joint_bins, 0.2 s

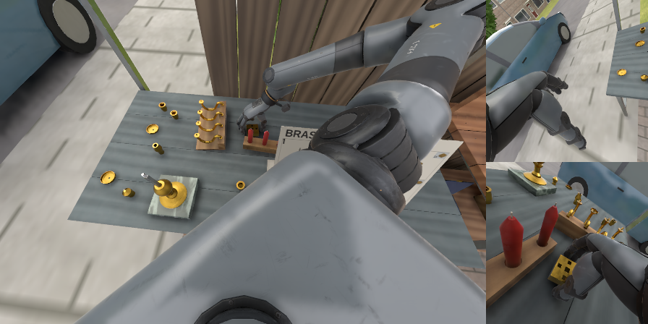R joints 38 99 -70 113 133 -35 -61, 412 -344 19, -14 9 -99, 57 82 0, 66, tips 17 5 124, 27 88 125, 6 88 124, -13 40 67. L joints -32 72 75 125 95 -97 13, 346 498 409, 0 0 -100, -100 0 0, 96, tips 17 13 122, 29 -106 123, 6 -107 125, -18 -107 121. Torso joints 597. Base. Head -39 64. Camera 98 -38 590, 34 -27 -90, -63 -78 0

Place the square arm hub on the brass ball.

128 128 128 128 128 128 128 161 128 131 128 128 125 128 128 124 128 128 128 128 128 128 128 128 128 128 128 255 128 128 128 128 128 128 128 128 128 128 128 128 128 128 128 128 128 128
